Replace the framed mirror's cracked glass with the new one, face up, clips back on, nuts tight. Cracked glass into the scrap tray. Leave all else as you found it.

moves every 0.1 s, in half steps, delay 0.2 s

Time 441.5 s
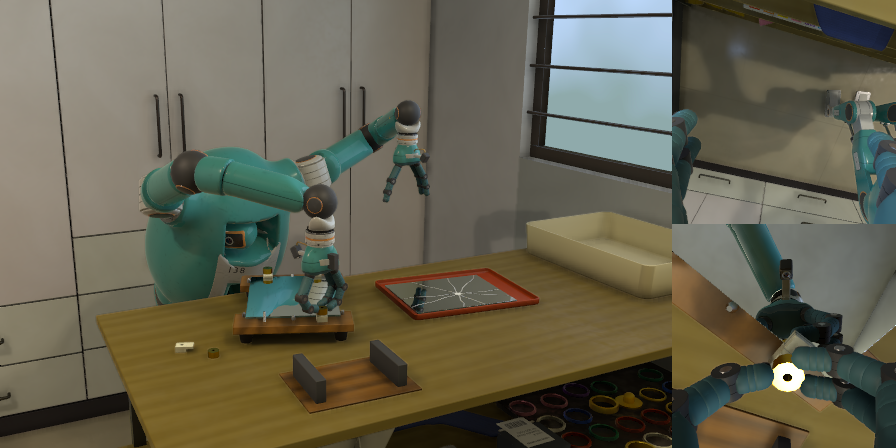C515 R492646615499600500574500567015t500484629i512513630m488518631e423578642 L551620779500600500421500439126t500575645i512426647m488426647e529589844

R500498494499546498500t500500499i500500499m500500499
Rt500499500i500502500m500502500
Rt500497500i500503500m500503500
Rt500496500i500504500m500504500
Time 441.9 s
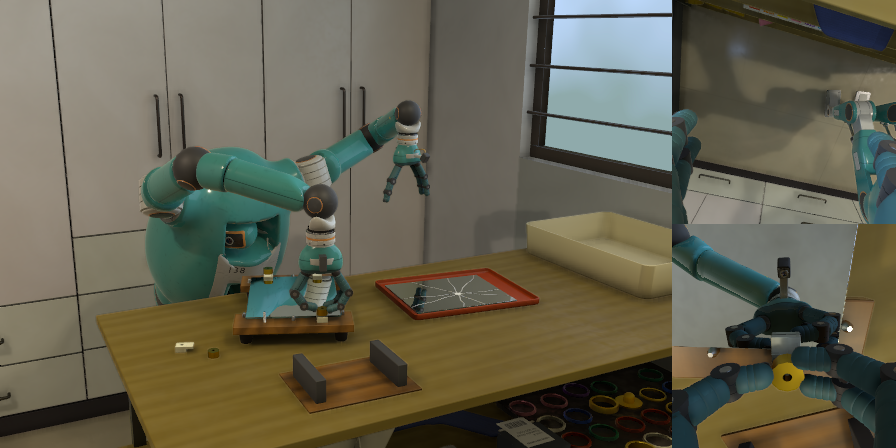C515 R492646615500600500599500513015t500484629i512513630m488518631e424576643 L551620778500600500421500439126t500575645i512426647m488426647e529589844

R500498494t500494501i500508500m500505500
Ri500509500m500502500
hold
Ri500502500
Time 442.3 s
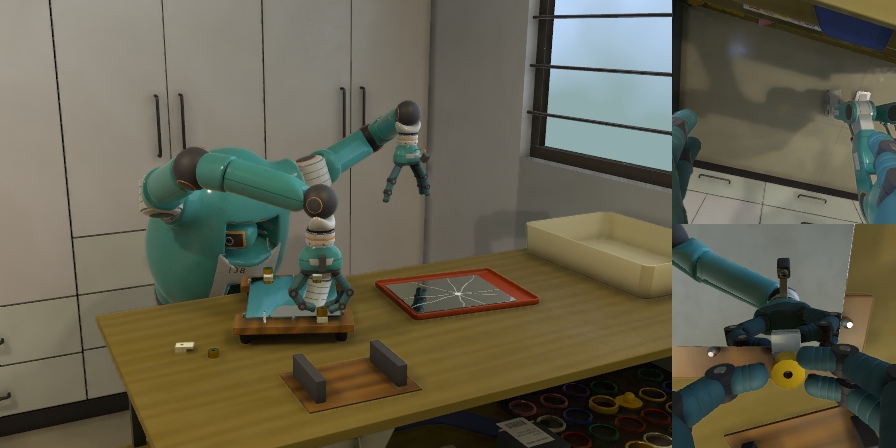C515 R492646615500600500599500512023t500480629i512518630m488523631e424576643 L551620778500600500421500439126t500575645i512426647m488426647e529589843

hold
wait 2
R503500503
R504500505
hold
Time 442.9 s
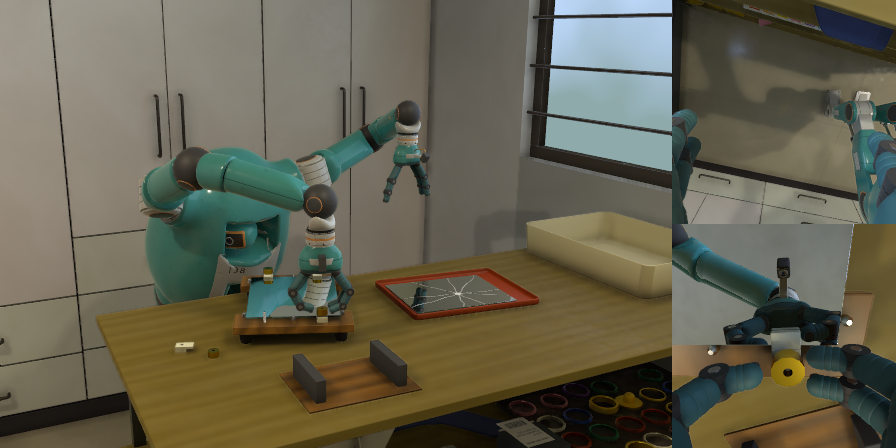C515 R492646614500600500599500512029t500477630i512523630m488523631e424576643 L551620778500600500421500439126t500575645i512426647m488426647e529589844

hold
hold
R500500500498454501500
R501500502498408501500
R500502500500390503500
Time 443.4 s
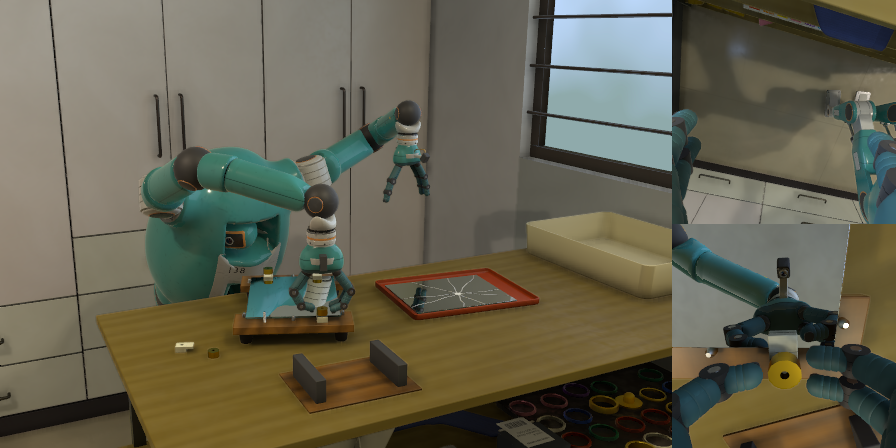C515 R493646615500600500599500512029t500477630i512523630m488523631e425576643 L551620778500600500421500439126t500575645i512426647m488426647e529589844

R500502500500388503500e499508496
R500500500501388502500
R500500500501388502500
R500502500500390503500
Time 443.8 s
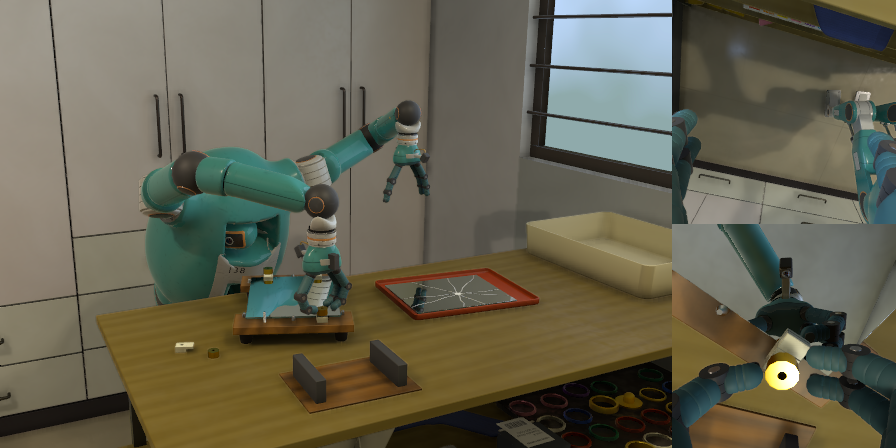C515 R493646615500600500565500576029t500477630i512523630m488523631e424578642 L551620778500600500421500439126t500575645i512426647m488426647e529589844

R500500500498388501500
R500500500498388501500
R500502500500388503500
R501500502500388503500
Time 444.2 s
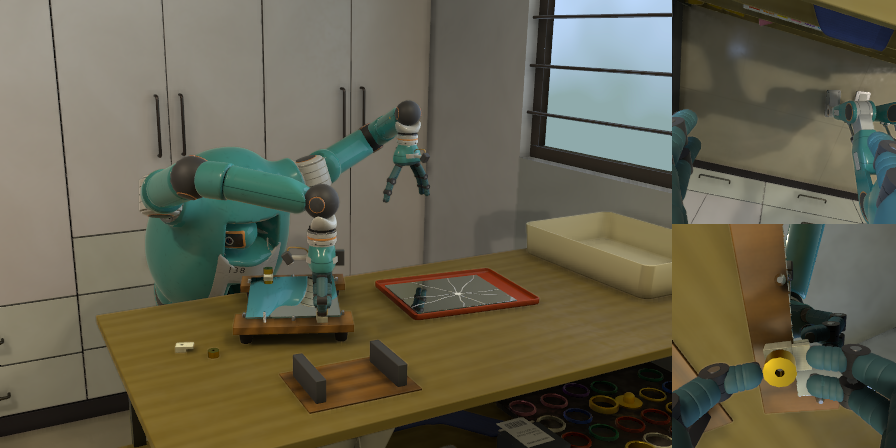C515 R493646615500600500488500599029t500477630i512523630m488523631e423581640 L551620778500600500421500439126t500575645i512426647m488426647e529589844

R500500500501388502500
R500500500501388502500e496506498
R500502500500388500500
R501500502498388501500
